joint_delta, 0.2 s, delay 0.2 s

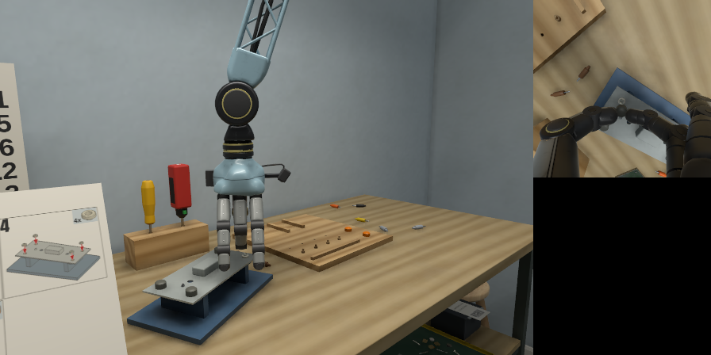R joints 23 68 16 101 -49 19 -89, 672 -111 88, 0 0 -100, -50 87 1, 11, tips 0 -19 158, 30 108 169, 0 15 161, -30 108 169. Torso joints 800. Camera 297 537 349, 43 -89 -17, -90 -43 -2

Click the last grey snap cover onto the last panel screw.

R496499490506495482507489t500503498i500500500m500494498r500500500
